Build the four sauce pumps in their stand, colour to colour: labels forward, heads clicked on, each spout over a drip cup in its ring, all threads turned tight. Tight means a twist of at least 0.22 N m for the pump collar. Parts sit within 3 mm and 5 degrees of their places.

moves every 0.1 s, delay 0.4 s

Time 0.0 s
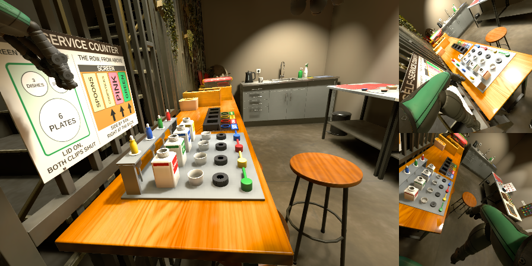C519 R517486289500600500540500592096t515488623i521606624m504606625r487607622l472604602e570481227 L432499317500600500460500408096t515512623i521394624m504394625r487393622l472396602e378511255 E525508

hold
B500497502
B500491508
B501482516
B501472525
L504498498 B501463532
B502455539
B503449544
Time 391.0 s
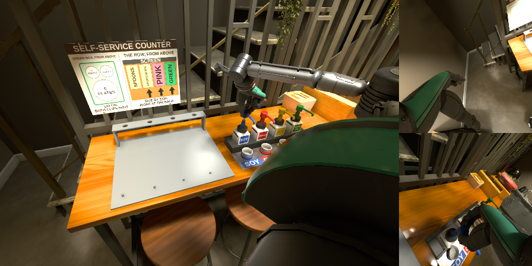C536 R541585402498600502573500568019t515528624i524563626m505563625r490543556l478542551e585533323 L373498219501600500571500430096t515512623i521394624m504394625r487393622l472396602e417502142 E455536

R500507501
R500506500
R500507499
R500508500
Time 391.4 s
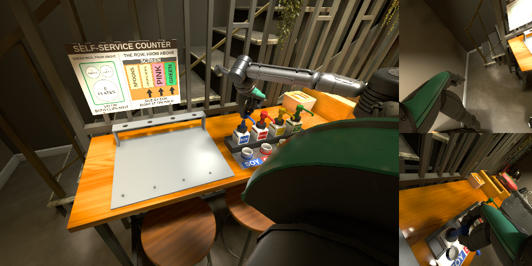C536 R542587403499600501573500569019t515528624i524563626m505563625r490543556l478542551e584534324 L373498219501600500571500430096t515512623i521394624m504394625r487393622l472396602e417502142 E455536

R500509501
hold
R501507500
hold
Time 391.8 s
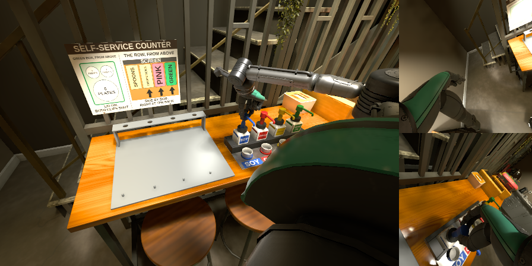C536 R542589403499600501573500568019t515528624i524563625m505563625r490543556l478542551e584534324 L373498219501600500571500430096t515512623i521394624m504394625r487393622l472396602e417502142 E455536

hold
R500504500
R500502500t501516495i499490497m500495498
Rt500506499i500497499m500498500
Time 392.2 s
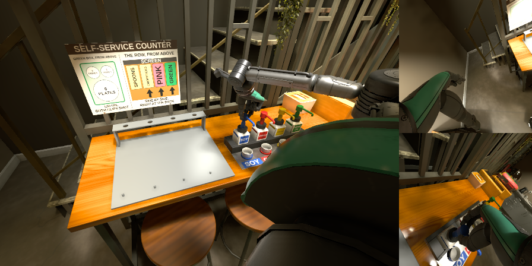C536 R542589404498600502573500568019t515528624i524563625m505563625r490543556l478542551e584535324 L373498219501600500571500430096t515512623i521394624m504394625r487393622l472396602e417502142 E455536

R500502500t500499500i500501500m500501500
Rt500499500i499502500
Rt500499500i499502500m500502500
Rt500498500i500502500m500503500
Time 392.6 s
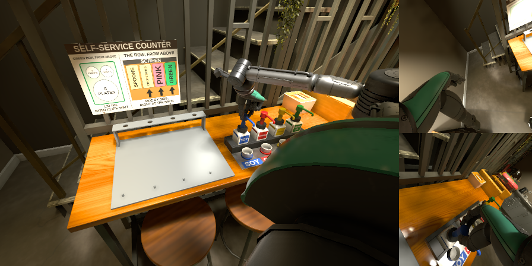C536 R542589403499600501573500568020t515528624i524563625m505563625r490543556l478542551e584534324 L373498219501600500571500430096t515512623i521394624m504394625r487393622l472396602e417502142 E455536

Rt500497500i500503500m500504500
hold
Rt500499500i500503500r500499502l500499502
Rt500501500r500499503l500499503
R500498500m501501500r500500505l501497504
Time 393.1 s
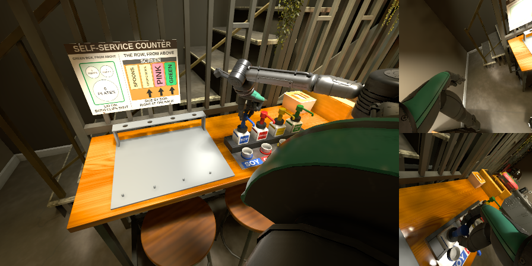C536 R542589403499600501573500569025t515525624i524565626m505565625r490543556l478542551e584535324 L373498219501600500571500430096t515512623i521394624m504394625r487393622l472396602e417502142 E455536

R500492499r500500505l501499505
R500486499r500499503
R499485499r500500502l500500503
R499488499500500499500t500502500i500498500m500498500r500499504l500499503
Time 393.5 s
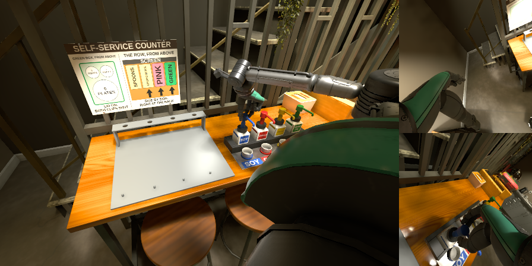C536 R542590403499600501573501569030t514523624i524569626m505568625r490542558l478541552e584535324 L373498219501600500571500430096t515512623i521394624m504394625r487393622l472396602e417502142 E455536

R500494499t501506499i500497499r500499503l500500502
Rt500502500i500498500r500499503
R500501500
Rt500501500i500498500m500498500
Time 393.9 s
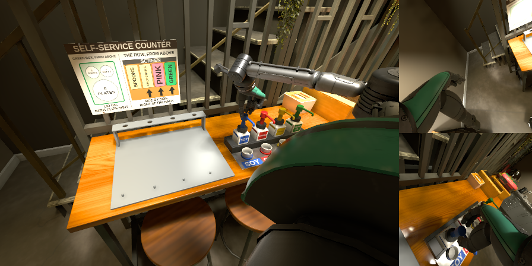C536 R542585403499600501573501569030t515524624i524569626m506569625r490541562l479540557e584534324 L373498219501600500571500430096t515512623i521394624m504394625r487393622l472396602e417502142 E455536

R500500500t500504500i500495500m500496500
Ri500495500m500496500
Rt500504500i500495500m500496500
Rt500504500i500495500m500496500
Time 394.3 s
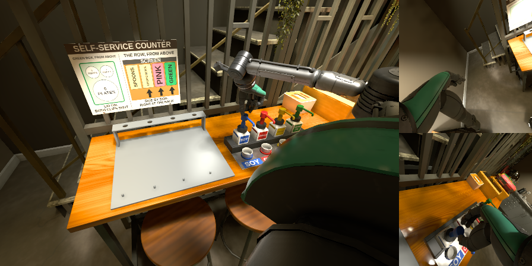C536 R542584402499600501573500569025t515527624i524567625m506567625r490540566l478539559e584534324 L373498219501600500571500430096t515512623i521394624m504394625r487393622l472396602e417502142 E455536

Rt500504500i500495500m500496500
Rt500504500i500496500m500495500
Rt500504500m500496500
Rt500503499i499498499m500499499r500500499
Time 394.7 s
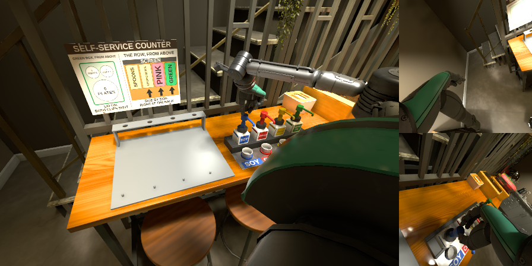C536 R541584402499600501573500569016t515531624i524562625m506563625r490540566l478540559e584534324 L373498219501600500571500430096t515512623i521394624m504394625r487393622l472396602e417502142 E455536

Rt501509497i499494498m500496498r500500498l501500498
R500500500t500501500i500499500m500499500r500500499l501500500
R500502500t500506498i500497499m500496499r500500499l500500499
R500505500t501512496i499495498m499494498r500500497l500500498
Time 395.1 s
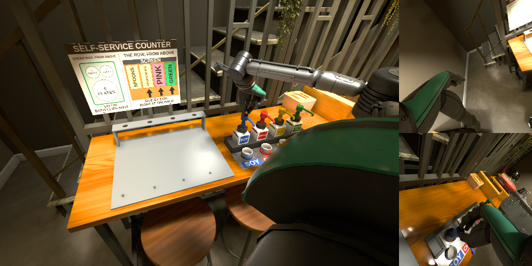C536 R541584402499600501573500569006t515536624i524556626m506557625r490540566l478540559e584534324 L373498219501600500571500430096t515512623i521394624m504394625r487393622l472396602e417502142 E455536

R500507500t499497501i500502501m500501501r500500501l500500501
R500508500t500497501i500501500m500502501r500500501l500500501
R500510500t500494502i500504501m501503502r500500502l500500502
R501513500t500494502m501504502r500500501
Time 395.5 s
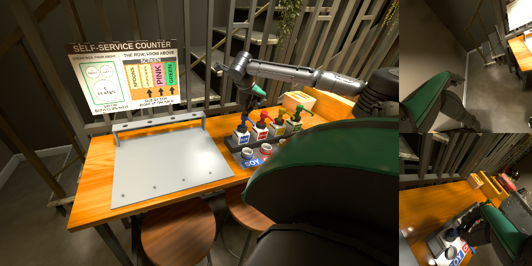C536 R541584402499600501573500569000t516541623i523553625m506555624r490540565l479539559e584534324 L373498219501600500571500430096t515512623i521394624m504394625r487393622l472396602e417502142 E455536

R501514501t500493503i501505502
R501515501t500498501i501503501m500502501
Rt501505498i500499500m500497499r500500498l500500498
Rt501509496i499497499m499496498r500500497l501500497
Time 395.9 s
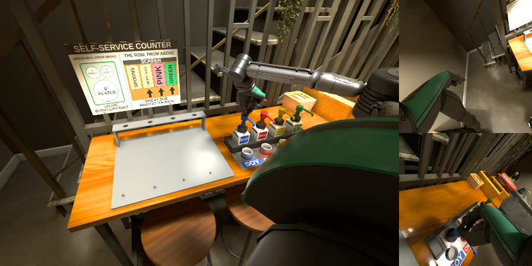C536 R542585403499600502573499568000t515543622i523553624m506553623r490540565l479540559e584534324 L373498219501600500571500430096t515512623i521394624m504394625r487393622l472396602e417502142 E455536

Rt501508497m500497499
Rt501506498i500498499r500500497l501501498
R500510500t501507497i500497499m500497499r500500497l500500498
R500507500l500500498
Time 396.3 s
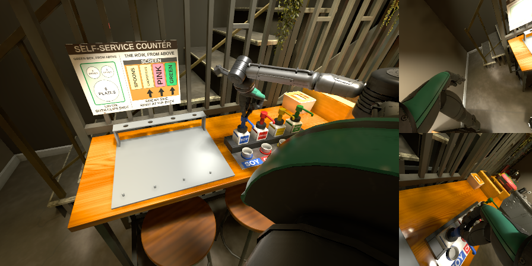C536 R542586403499600502573499569000t515542623i523553624m506553624r490540565l478540558e584534325 L373498219501600500571500430096t515512623i521394624m504394625r487393622l472396602e417502143 E455536

R500503500r500500498l500500498
R500499500t500504499i499499500m499500500r499500500l501500500
R499496500t500497501i500503501m500503501r500500503l500500502
R499494499t500493503i500505502m500506502r500500504
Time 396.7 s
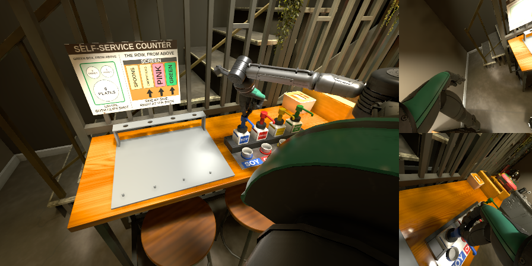C536 R542587403499600502573499568000t516544622i523552624m506552623r490540562l479540556e584534324 L373498219501600500571500430096t515512623i521394624m504394625r487393622l472396602e417502143 E455536

R501494498t500491502i501506501m501507501
R506491497500497500500t500488501i501510500m500510501r500500502l500500502
R514488497500494500500t500496500i500502500m500502500r500500502
R528486494500490500500t500494500i500505500m500505500l500500502e520479474
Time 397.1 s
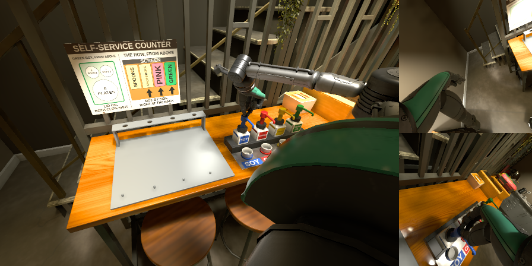C536 R542586402499600501573500569000t515543622i523553624m506553624r490540561l479540555e584534323 L373498219500600500571500430096t515512623i521394624m504394625r487393622l472396602e417502142 E455536

R539486490500487500500t500491500i500509500m500509500e525474463
R547486488499485500500t500487500i500513500m500513500e525473456
R550486487499483500500l500499501e522476454
R551487487500483501500t500495500
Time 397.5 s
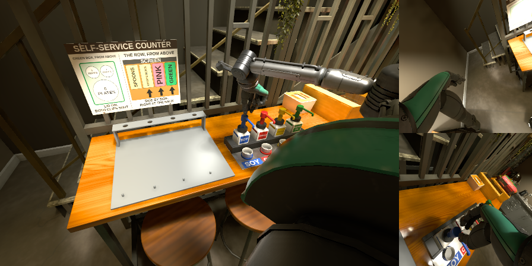C536 R544582402500600501570500572015t515532624i524562625m506562625r490540565l479540558e587531321 L373498219501600500571500430096t515512623i521394624m504394625r487393622l472396602e417502142 E455536

R550488488500483501500
R551489488500484500500
R551490488500484500500
R551490488499483500500
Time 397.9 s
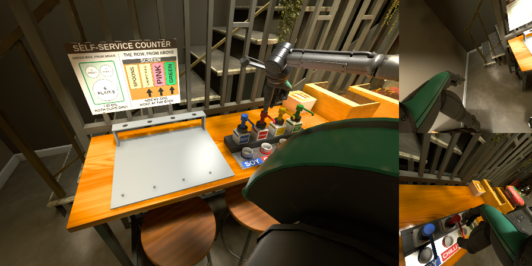C536 R563576397500600500552500585037t515521624i524573625m506573625r490540566l478540559e597520304 L373498219501600500571500430096t515512623i521394624m504394625r487393622l472396602e417502142 E455536

R551491488499483499500
R549493488500484499500
R544495489500486500500
R533499492500490500500
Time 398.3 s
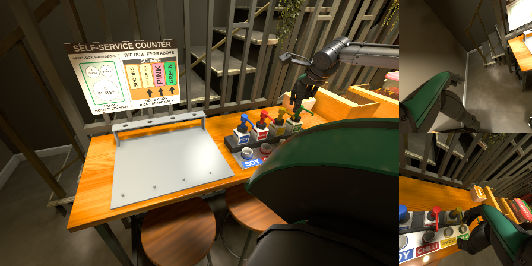C536 R588571391499600500527500596040t515519624i524574625m506574625r490540566l478539560e603518284 L373498219501600500571500430096t515512623i521394624m504394625r487393622l472396602e417502142 E455536

R521502495500494499500
R509502498
hold
hold
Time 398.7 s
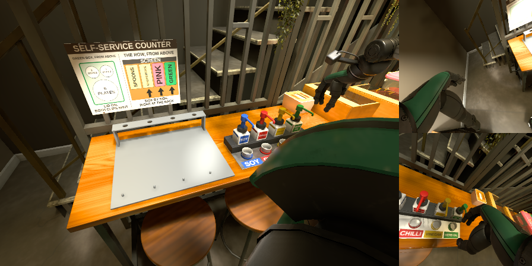C536 R606568387499600500508500600040t515519624i524574625m506574625r490540566l478539560e605522279 L373498219501600500571500430096t515512623i521394624m504394625r487393622l472396602e417502142 E455536

hold
R500500500
hold
hold
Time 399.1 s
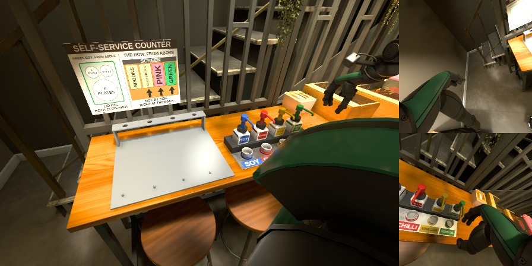C536 R611569386499600500502500600040t515519624i524574625m506574625r490540566l478539560e605525278 L373498219501600500571500430096t515512623i521394624m504394625r487393622l472396602e417502142 E455536

hold
hold
hold
hold
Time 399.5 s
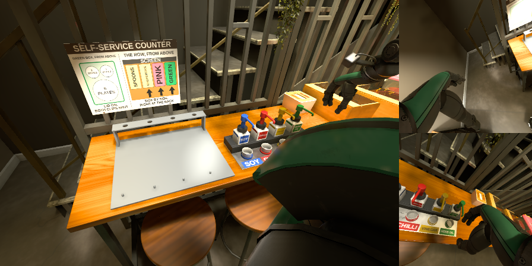C536 R611569386500600500502500600040t515519624i524574625m506574625r490540566l478539560e606525278 L373498219501600500571500430096t515512623i521394624m504394625r487393622l472396602e417502142 E455536

hold
hold
hold
hold
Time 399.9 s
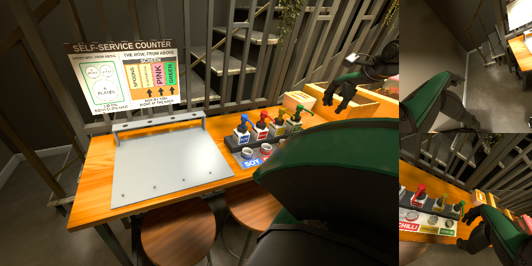C536 R611569386500600500502500600040t515519624i524574625m506574625r490540566l478539560e606525278 L373498219501600500571500430096t515512623i521394624m504394625r487393622l472396602e417502142 E455536

done
